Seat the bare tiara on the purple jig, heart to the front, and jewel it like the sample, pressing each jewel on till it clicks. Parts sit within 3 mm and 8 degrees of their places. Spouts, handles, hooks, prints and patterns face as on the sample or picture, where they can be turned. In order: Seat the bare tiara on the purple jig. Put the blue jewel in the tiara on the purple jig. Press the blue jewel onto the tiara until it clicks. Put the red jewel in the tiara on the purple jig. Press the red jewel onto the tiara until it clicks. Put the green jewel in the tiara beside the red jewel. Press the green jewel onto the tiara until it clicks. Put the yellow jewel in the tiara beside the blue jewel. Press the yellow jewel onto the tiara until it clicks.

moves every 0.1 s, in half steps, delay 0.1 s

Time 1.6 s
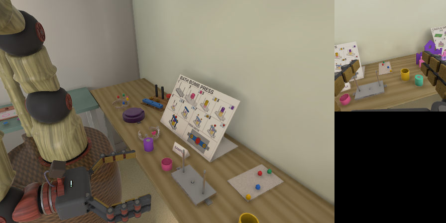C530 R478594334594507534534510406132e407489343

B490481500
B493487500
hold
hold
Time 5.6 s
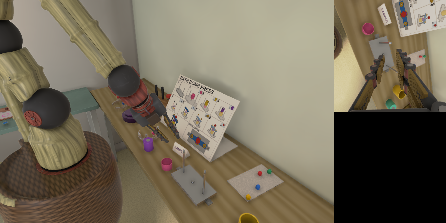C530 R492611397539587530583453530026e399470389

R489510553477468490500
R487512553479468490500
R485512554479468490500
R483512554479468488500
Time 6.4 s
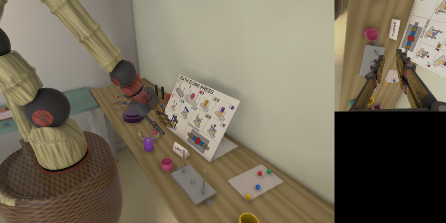C530 R487617419542589521551458575026e397472388

R474512552483466485500
R474514550485466485500
R474512550487466485500
R472512551487464485500
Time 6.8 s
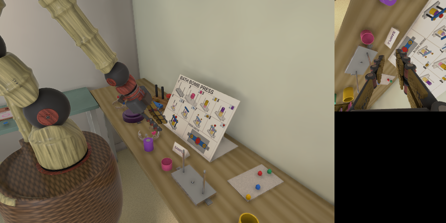C530 R481621431547586520525466591026e398474388

R470512551487464485500
R470514551487464485500
R472514553489466485500
R472514553488466483500
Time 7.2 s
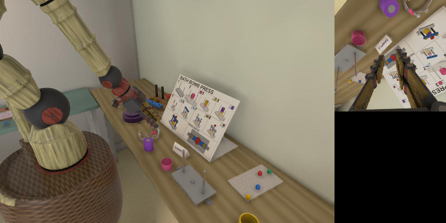C530 R476623440550583523501473596026e400476389

R473514555490464483500
R469514555490464483500e507522513
R469516555490464483500
R469520555490464483500
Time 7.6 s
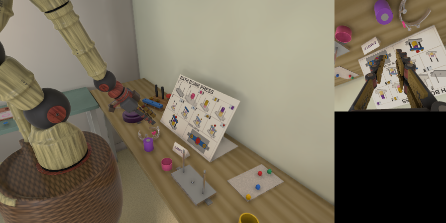C530 R470628453555578530472484595026e404480394

R471526557491464485500
R474540550491466485500
R478552542489470487500
R486550523491476489500
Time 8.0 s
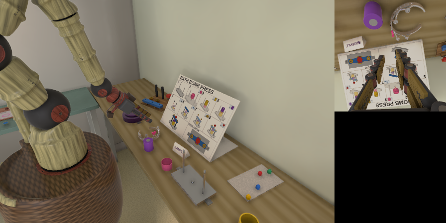C530 R465634463556575536452494587026e407484402

R493536509493484493500
R498518498498492496500
hold
hold
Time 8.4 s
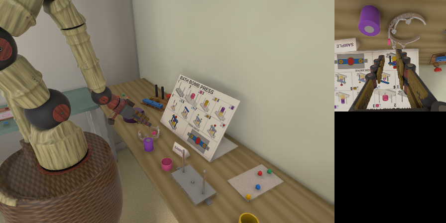C530 R464641465556574538443500582026e411490410

hold
hold
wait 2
R501494494
hold
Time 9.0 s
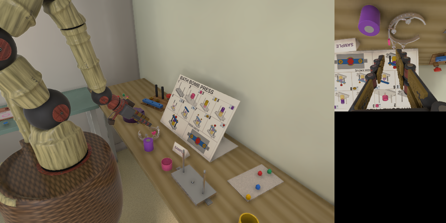C530 R464641465555574538443500582026e411490410

hold
hold
R506518503
R513538507500498500500
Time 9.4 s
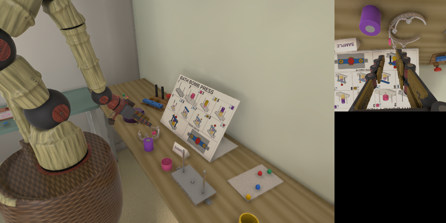C530 R464641465555574538443500582026e411490409

R517550509
R517546509
R515540507
R513534507
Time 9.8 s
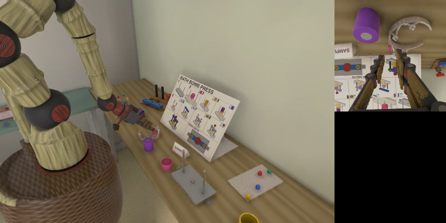C530 R468651467555574538443500582026e416497417

R513526507
R512524505500500500474
R508516503
R504510500
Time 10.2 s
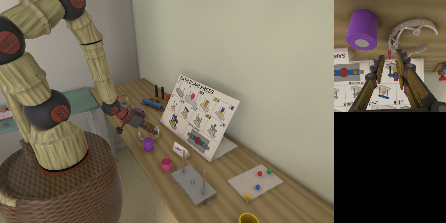C530 R470657469555574538443500582026e420503422

hold
hold
hold
hold
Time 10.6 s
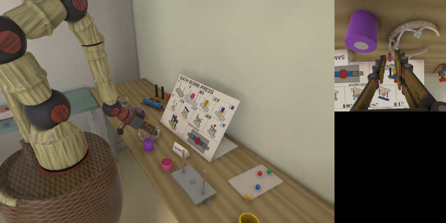C530 R470658469555574538443500582011e420504423

hold
hold
hold
hold
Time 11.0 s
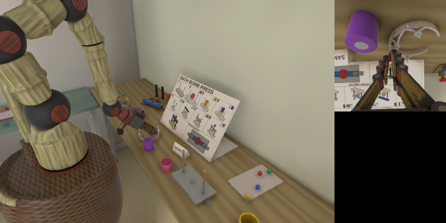C530 R470658469555574538443500582005e420504423

R500466498e484480475
R500436498500504500500
R502416498500516500500
R500424496500530500500
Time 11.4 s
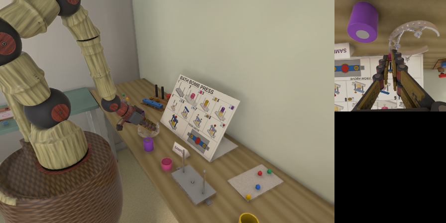C530 R470650469556574537444500583005e418500419

R496428504500540500500
R489432513500542500500
R478444526500542500500
R467458537500542500500
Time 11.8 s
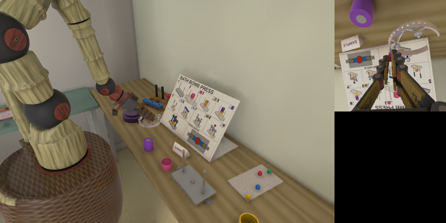C530 R469636471563574522467500595005e412488420

R458476548500542500500
R452486552500542500500
R452494552500540500500
R452496552502540500500
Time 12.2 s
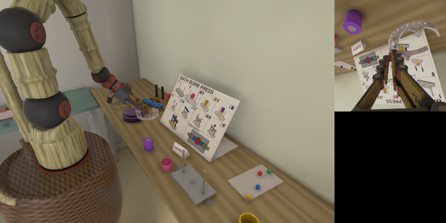C530 R461632481567574502496501600005e408485433

R454498552502540500500
R452498552500542502500
R454498552500540502500
R454498552502540502500
